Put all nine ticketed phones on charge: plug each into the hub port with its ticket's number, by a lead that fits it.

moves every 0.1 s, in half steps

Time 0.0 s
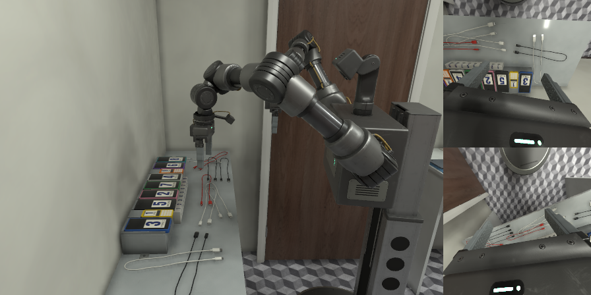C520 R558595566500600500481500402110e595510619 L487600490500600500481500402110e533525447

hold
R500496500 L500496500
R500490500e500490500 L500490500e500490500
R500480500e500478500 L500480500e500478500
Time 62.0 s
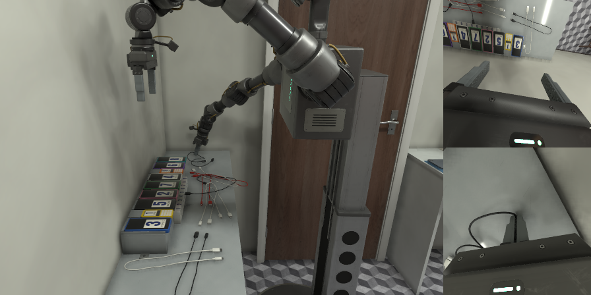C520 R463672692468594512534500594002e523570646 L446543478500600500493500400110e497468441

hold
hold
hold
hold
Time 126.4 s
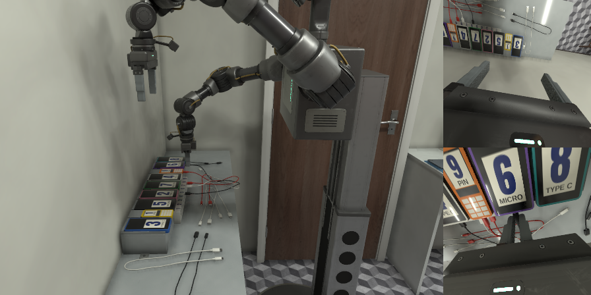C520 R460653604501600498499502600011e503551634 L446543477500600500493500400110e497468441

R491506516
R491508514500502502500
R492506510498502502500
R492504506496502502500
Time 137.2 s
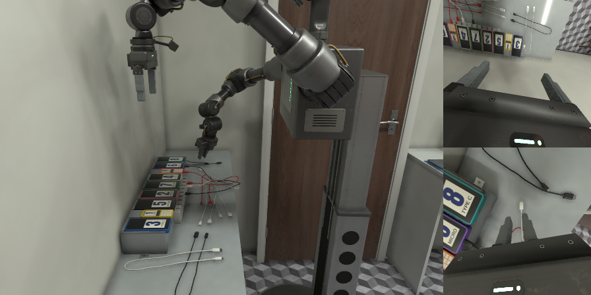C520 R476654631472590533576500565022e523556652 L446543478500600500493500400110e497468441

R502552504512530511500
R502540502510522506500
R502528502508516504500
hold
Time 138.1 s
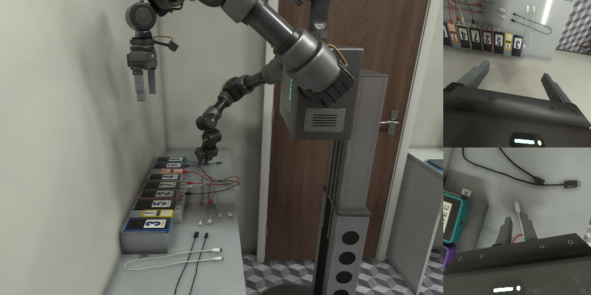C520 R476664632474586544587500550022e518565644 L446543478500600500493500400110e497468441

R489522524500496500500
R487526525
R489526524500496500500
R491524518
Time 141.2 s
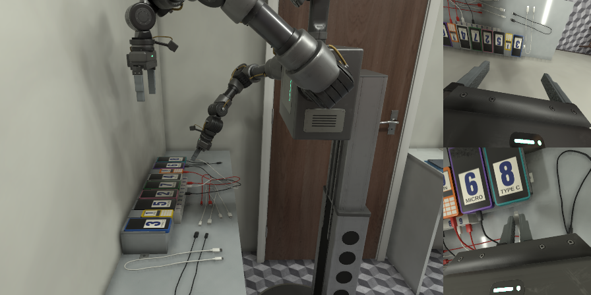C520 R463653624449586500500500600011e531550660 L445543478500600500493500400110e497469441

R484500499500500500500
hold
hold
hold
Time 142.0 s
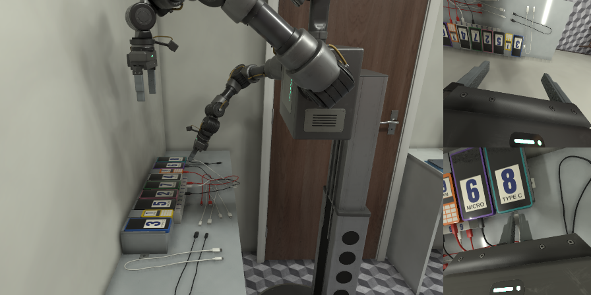C520 R460653624449586500500500600011e529551658 L446543478500600500493500400110e497468441

R490500500
R486500499
R484500499
R480500499
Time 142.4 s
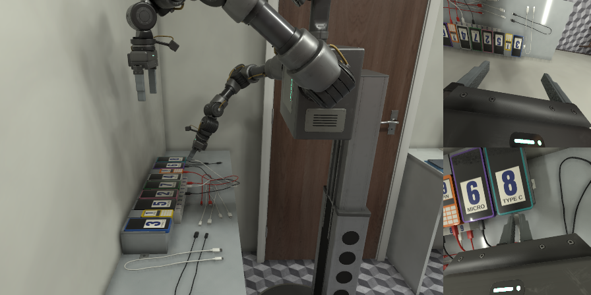C520 R459653624450587500500500600011e528551658 L446543478500600500493500400110e497468441

R476500501
R474500501
R478500501
hold
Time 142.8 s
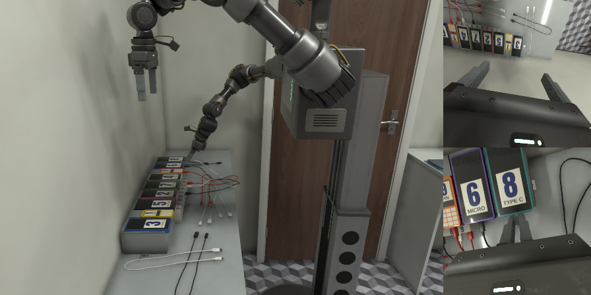C520 R458653624451587500499500600011e527551657 L446543478500600500493500400110e497468441

R490500502
R496500500 L494502500
R500500500 L494502500
hold
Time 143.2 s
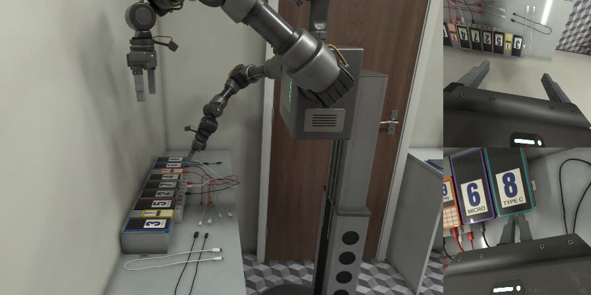C520 R458653624449586500500500600011e528551658 L445543478500600500493500400110e497468441

hold
hold
R498500500500500500514
hold
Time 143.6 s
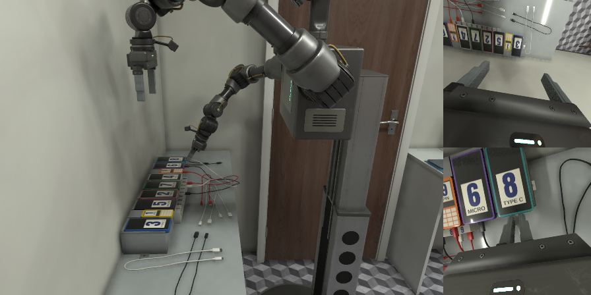C520 R458653624449586500500500600019e528551658 L446543478500600500493500400110e497468441

R498500500
hold
R506488500500504500500
R518466501500510500500
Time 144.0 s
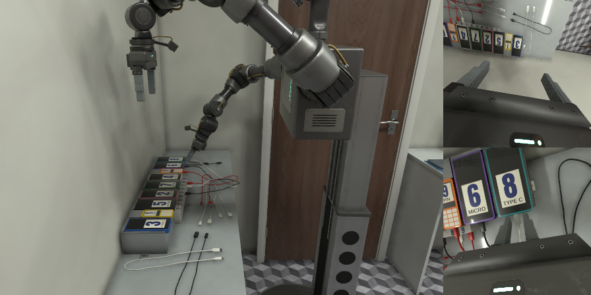C520 R459651624449586501502500600025e528550658 L445543478500600500493500400110e497468441

R524452503500522500500
R528456507500540498500
R527468513500552496500
R525480521498558496500e473488485
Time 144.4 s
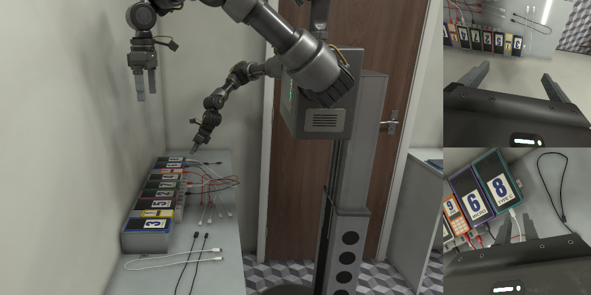C520 R465643626453587515531500595025e529547659 L446543478500600500493500400110e497468441

R525490531498560496500
R526498539498560496500
R528500543498560496500
R530502543498560496500
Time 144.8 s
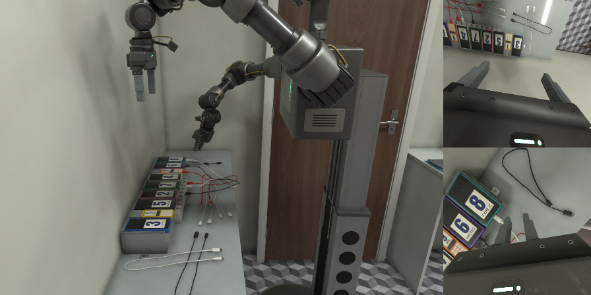C520 R470642634465588531568501573025e524546656 L445543478500600500493500400110e497468441

R530502541498560496500
R528504541498560496500
R528504541498560496500
R530504537498558498500e481490487
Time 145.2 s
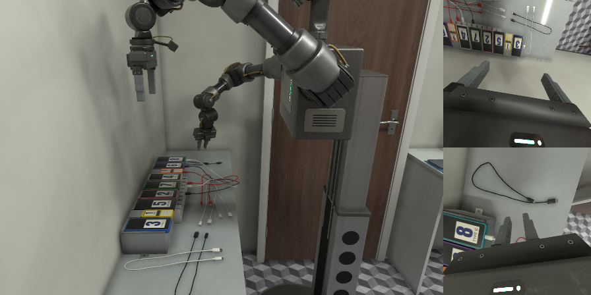C520 R476643643483590541593500537025e521548654 L445543478500600500493500400110e497468441

R530502537496558498500e477474487
R530500537496560498500e480476489
R528504535496558498500e488492491
R527508531498558500500e488492491
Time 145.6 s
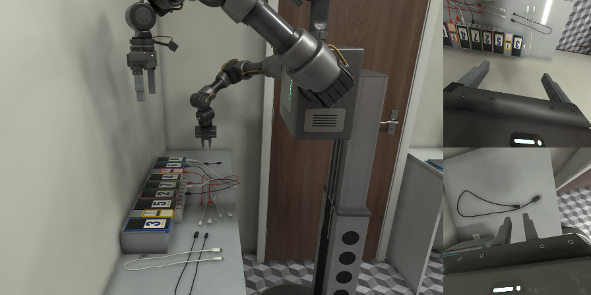C520 R483644650502591541600500495025e518544652 L445543478500600500493500400110e497468441

R525516527498558500500e490500492
R519524523496560502500e490512490
R517532517496558502500e494526490
R515536513496558502500
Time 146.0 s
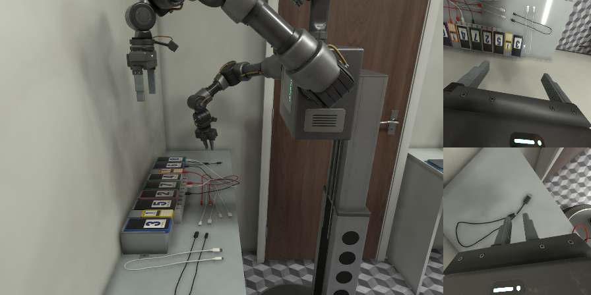C520 R487650655518592535589500454025e516546650 L445543478500600500493500400110e497468441

R516538511498558502500
R514540509498558502500
R512538509498556502500
R510538508498554502500
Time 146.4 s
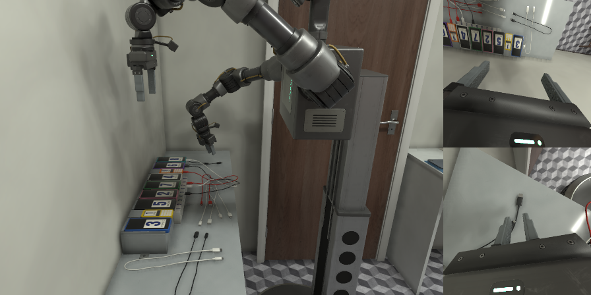C520 R489658657529593523561500421025e515554646 L445543478500600500493500400110e497469441

R508532506498548504500
R508528506498540504500
R508522506498532502500
R504516504500524502500
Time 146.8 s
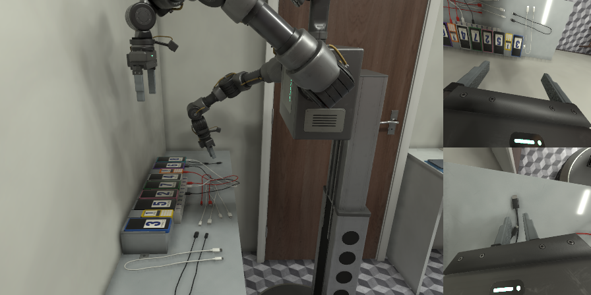C520 R491664658533594512537499407025e514560644 L445543478500600500493500400110e497469441

R502510502500516502500
hold
hold
hold
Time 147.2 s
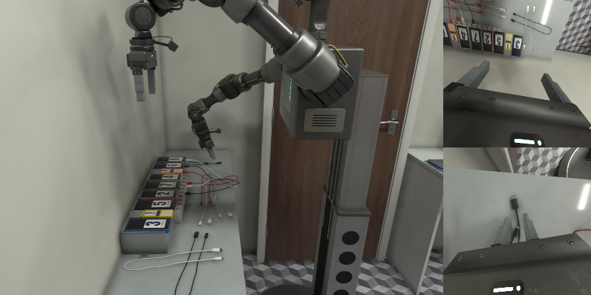C520 R491665658533594511532500405025e514561643 L445543478500600500493500400110e497469441

R518512507
R534526512
R537532514
R528528511
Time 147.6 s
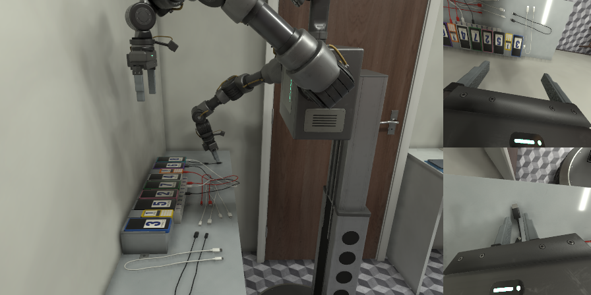C520 R497670661533594511532500405025e518563645 L445543478500600500493500400110e497469441

R518524507
R508518502
R502510500
hold
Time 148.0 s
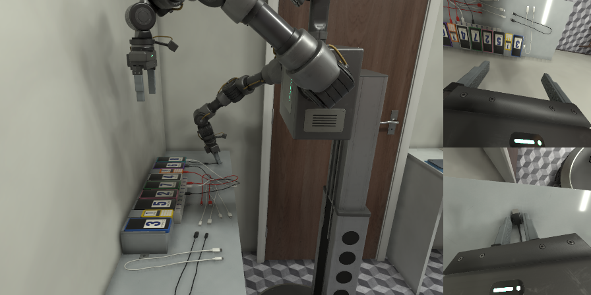C520 R499673661533594511532500405025e519566645 L445543478500600500493500400110e497469441

hold
hold
R500500500500500500497
R500500500500500500496
hold
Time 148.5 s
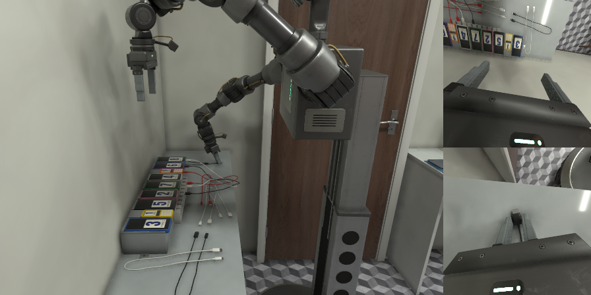C520 R499673661533594511532500405021e519566645 L445543478500600500493500400110e497469441

R500498500500500500497
hold
R500500500500500500497
hold
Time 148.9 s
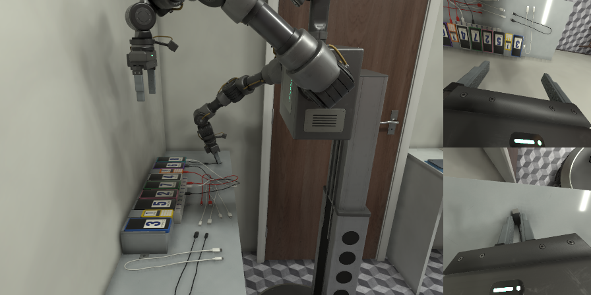C520 R499673661533594511532500405016e519566645 L445543478500600500493500400110e497469441

hold
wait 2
R500504500
R500506500
R500508500
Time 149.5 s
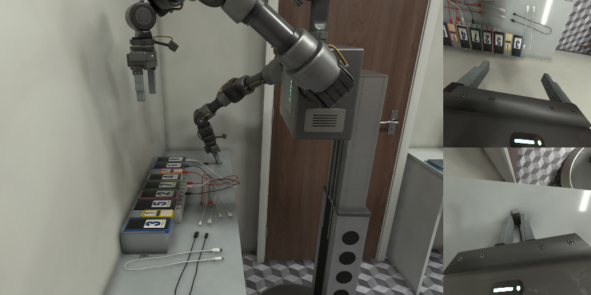C520 R499673661533594511532500405016e519566644 L446543478500600500493500400110e497469441

R500510500
R500510500
L500500502
hold
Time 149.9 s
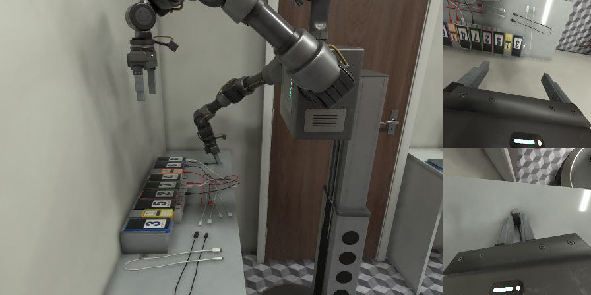C520 R498674661533594511532500405016e518567644 L446543478500600500493500400110e497469441

R502502500
hold
hold
hold
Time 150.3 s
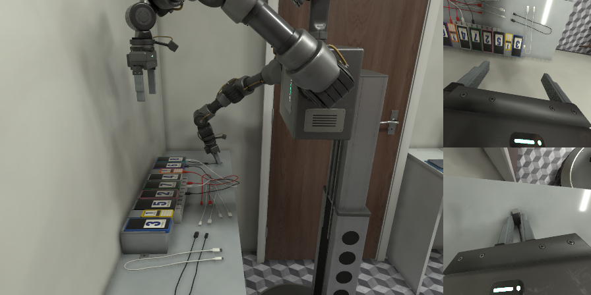C520 R498674661533594511533500405016e519567644 L445543478500600500493500400110e497469441

R500502500500500500492
R500502500500500500492
R500502500500500500492
hold
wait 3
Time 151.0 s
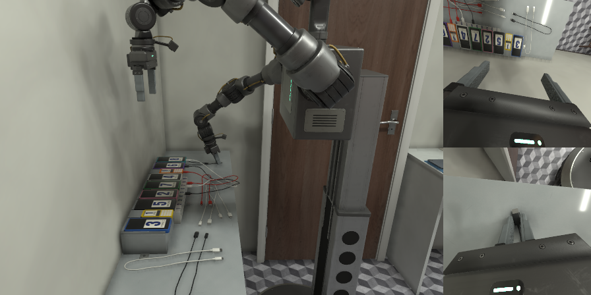C520 R498674661533594511533500405015e519567644 L446543478500600500493500400110e497469441

R501484480500494500500
R500462462500484500500e507460528
R494432464500468500500
R493410474500452500500
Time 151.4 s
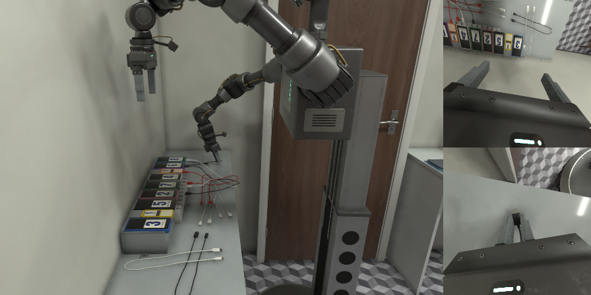C520 R498667656531594515544500410015e520560649 L445543478500600500493500400110e497469441

R491402480500442500500
R489410477500440498500e501426522
R488428465500440498500e484430505
R486446449500440498500e476444493
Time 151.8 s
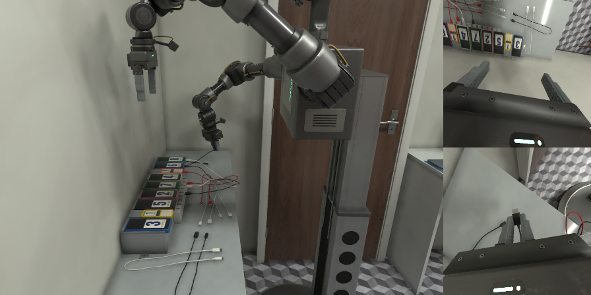C520 R495648650521594527578501437015e521544654 L446543478500600500493500400110e497469441

R487470429500440498500e471474481
R488488413500440498500e461492468
R488498403500440500500e456502460
R484500401500440500500e450502452
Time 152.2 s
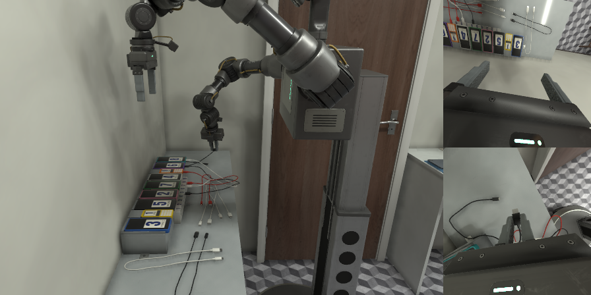C520 R493644633508594534597500477015e513541648 L446543478500600500493500400110e497469441

R484500401500440500500e443492441
R487500399500440500500e439490431
R489500399500440500500
R487500397498440500500
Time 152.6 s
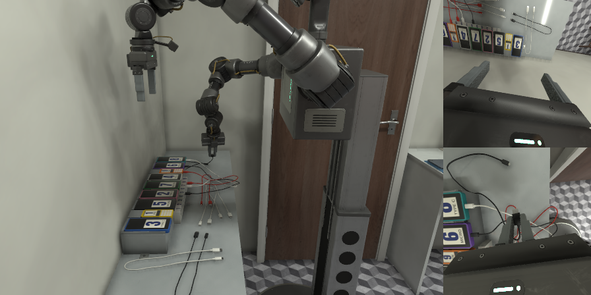C520 R490644612492594534598500521015e501540634 L445543478500600500493500400110e497469441

R487500397498440500500
R489500399500440500500
R489502399500440500500
R487504399500440500500e469510429
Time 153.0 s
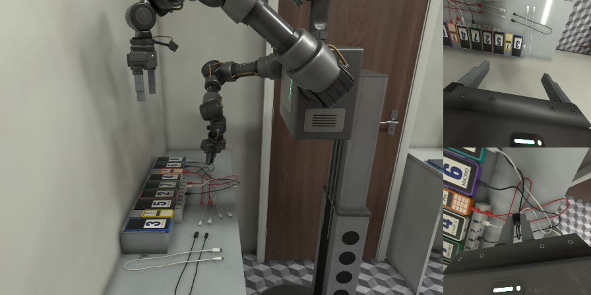C520 R487644591479594528579500561015e493543620 L446543478500600500493500400110e497469441

R484514405500440500500e477514437
R482528415500440500500e488526457
R475550431498440500500e507548488
R468568449498440500500
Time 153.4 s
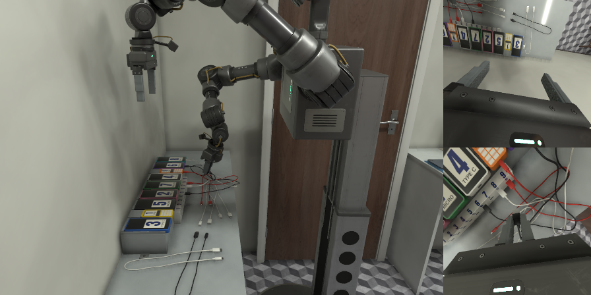C520 R483650572470594516545499589015e490549610 L446543477500600500493500400110e497468441

R463574468498444500500
R457568482498448502500e526544535
R452554494498456502500e526536535
R454542498498466502500e519524525
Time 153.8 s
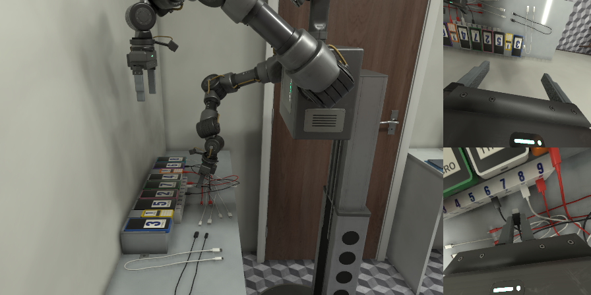C520 R474664567466594504509499600015e495559615 L445543478500600500493500400110e497469441

R460524500498480500500e508510508
R468510503500492500500e502502502
R480502503e500500500
R494500502
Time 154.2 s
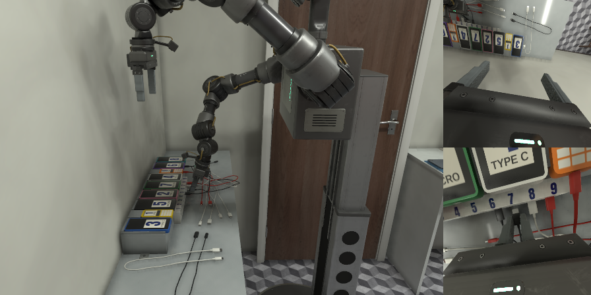C520 R467667567466594500500500600015e495560615 L445543478500600500493500400110e497468441

hold
hold
hold
hold
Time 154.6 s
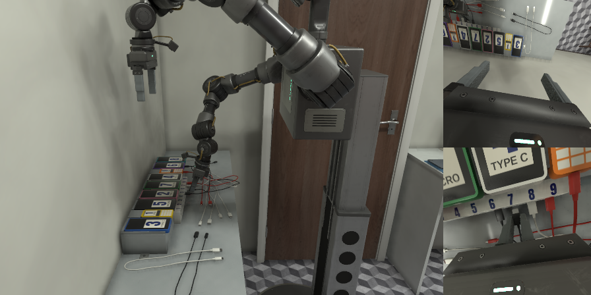C520 R467667567465594500500500600015e495560615 L446543478500600500493500400110e497469441

hold
hold
hold
hold
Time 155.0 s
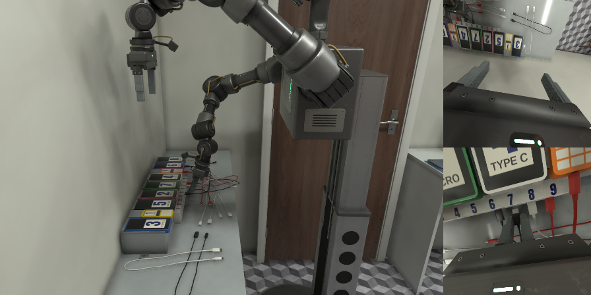C520 R467667567465594500500500600015e495560615 L445543478500600500493500400110e497469441

hold
hold
hold
R500500500
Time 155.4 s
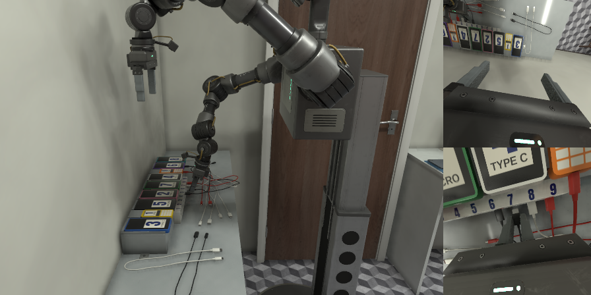C520 R467667567465594500500500600015e495560615 L445543478500600500493500400110e497469441

hold
hold
hold
hold
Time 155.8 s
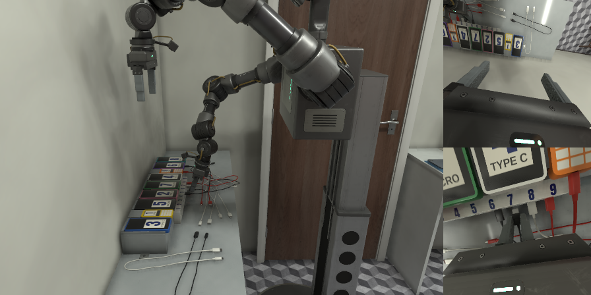C520 R467667567465594500500500600015e495560615 L445543478500600500493500400110e497469441

hold
hold
hold
hold
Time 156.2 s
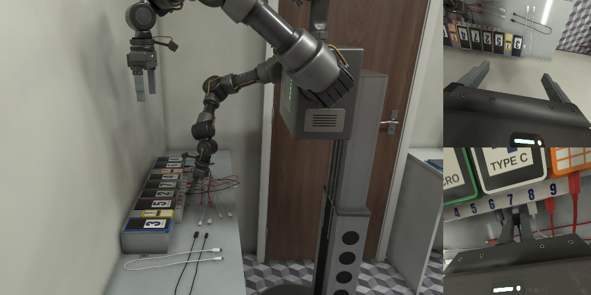C520 R467667567465594500500500600015e495560615 L445543478500600500493500400110e497469441

hold
hold
hold
hold
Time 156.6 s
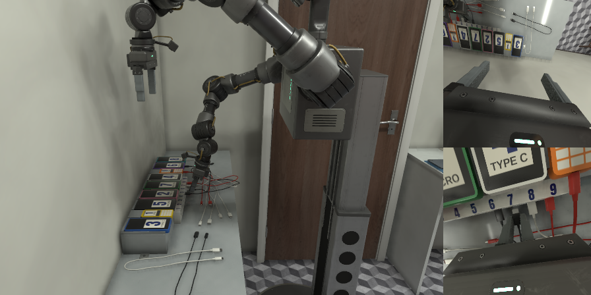C520 R467667567465594500500500600015e495560615 L445543478500600500493500400110e497469441

hold
hold
hold
hold
R498500500
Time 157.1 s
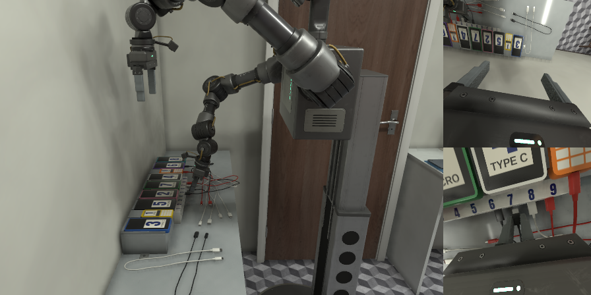C520 R467667567465594500500500600015e495560615 L445543478500600500493500400110e497469441

R494500500
R492500500
R492500500
R488500499
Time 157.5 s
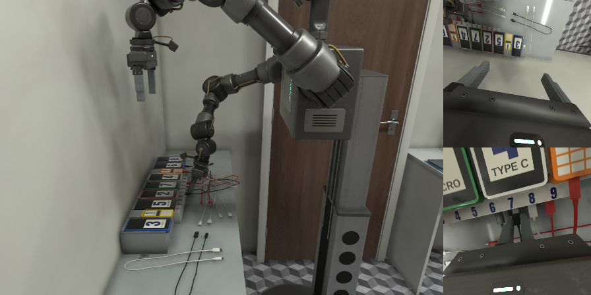C520 R465667567466594500500500600015e495560615 L445543478500600500493500400110e497469441

R484500499
R480500499
R474500499
R468500501
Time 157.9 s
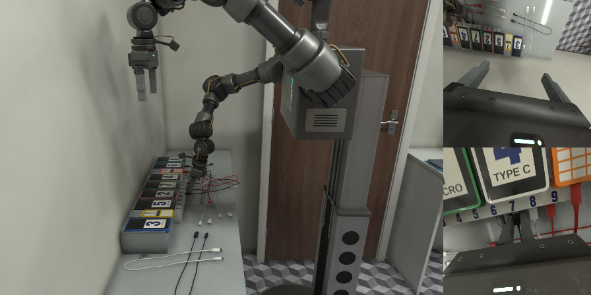C520 R464667567467595500499500600015e495560614 L446542478500600500493500400110e497469441

R464500500
hold
hold
R488500499
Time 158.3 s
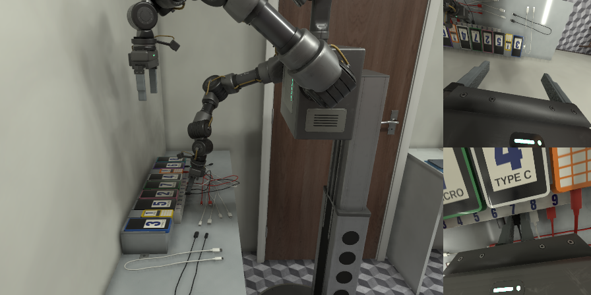C520 R463667567468595500499500600015e495559613 L446542478500600500493500400110e497469441

R502500500
R504500500
R504500500
hold
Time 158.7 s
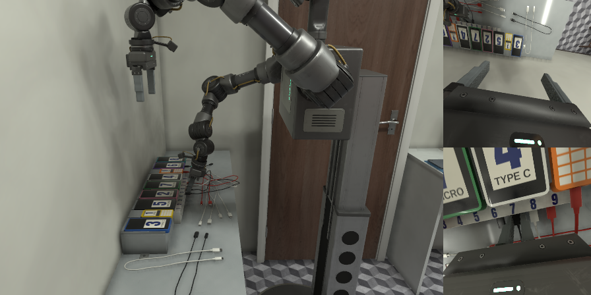C520 R463667567465594500500500600015e495560615 L445543478500600500493500400110e497469441

hold
R504500498500500500510
hold
hold
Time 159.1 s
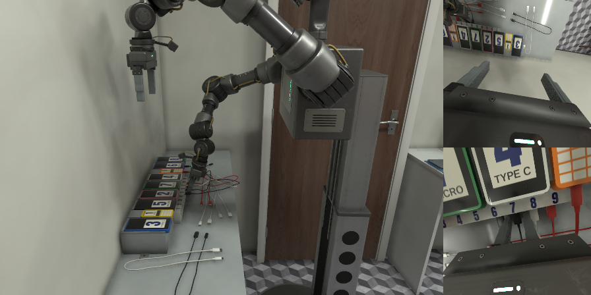C520 R464668567465594500500500600025e495560614 L445543478500600500493500400110e497469441

hold
R502496500500498500500
R510476500500494500500
R518454501500488500500
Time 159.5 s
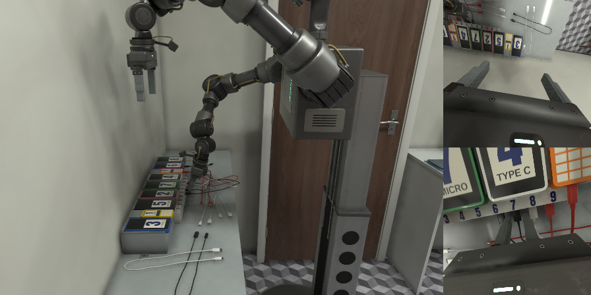C520 R465664567465594499497500600025e495559616 L445543478500600500493500400110e497469441

R524442499500472500500
R530442495500454500500
R530444495500446500500e518462555
R530448495500444500500
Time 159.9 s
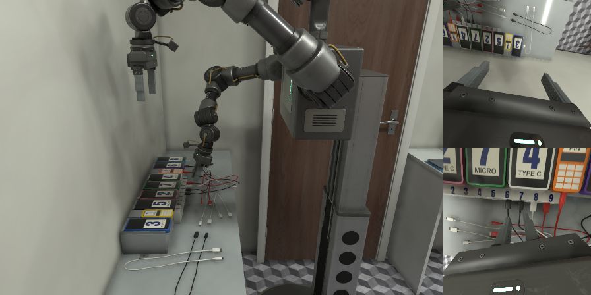C520 R471652566467594488465499594025e497550624 L446543478500600500493500400110e497468441

R530452493500444498500
R533458487500442498500
R537472478498444500500
R541486470498444500500
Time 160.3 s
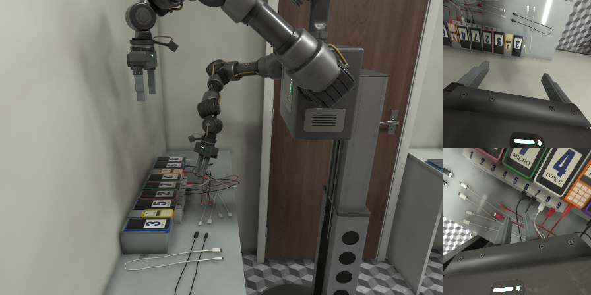C520 R479645563475594476430500571025e499543631 L445543478500600500493500400110e497468441

R539508470500444498500
R531526473500444500500e504530496
R525544481500444500500e506540498
R519552487500444500500
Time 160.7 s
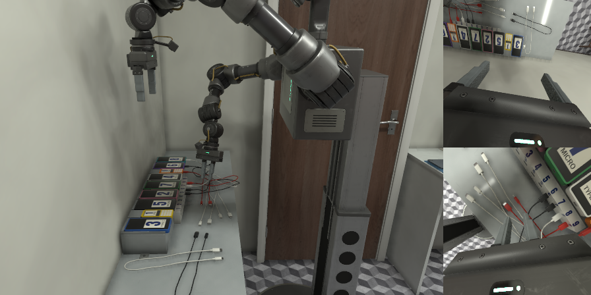C520 R485651558487594468407500537025e500548631 L446543478500600500493500400110e497469441

R514552491500446500500
R514550491500450500500e499534482
R512542493500458500500e503536486
R510536494500464500500e501530484
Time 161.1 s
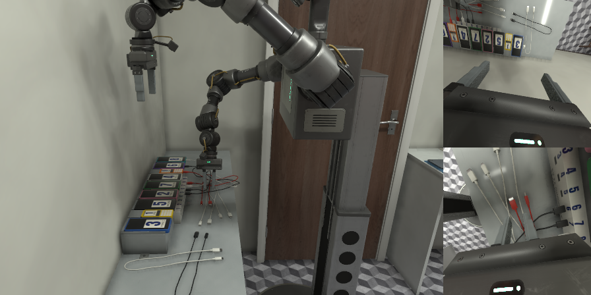C520 R488661556499594466400500504025e500555627 L445543478500600500493500400110e497468441

R508528496500472500500
R504520498500480500500
R502510498500490500500
hold
